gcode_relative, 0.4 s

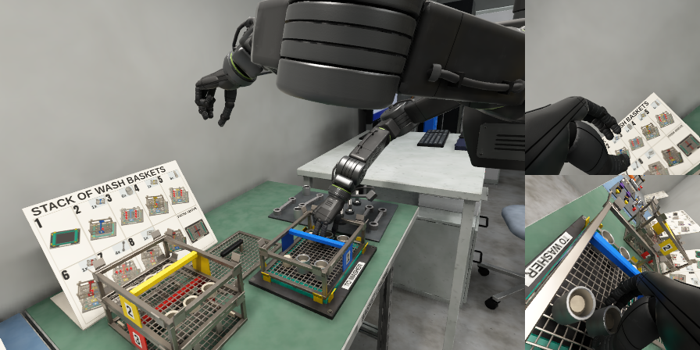R 421 36 56, 13 -7 -99, 26 97 -3, 38, tips 12 13 105, 20 63 106, 5 63 105, -8 34 49, -18 34 44. L 560 280 429, 37 0 -93, -93 0 -37, 26, tips 13 -20 104, 20 -58 105, 6 -59 105, -9 -34 56, -18 -33 50. Base. Camera 97 729 502, 58 -75 -31, -80 -59 -8

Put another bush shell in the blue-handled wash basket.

T1 G91 G1 X1.1 Y-0.9 Z11.8 A0.0 B0.0 C0.0 S41.2
T1 M100 (thumb) 0.0 1.2 0.0
T1 M100 (middle) 1.0 0.4 0.1
T1 M100 (ring) 0.1 -0.6 3.0
T1 M100 (little) 0.0 -0.2 2.4
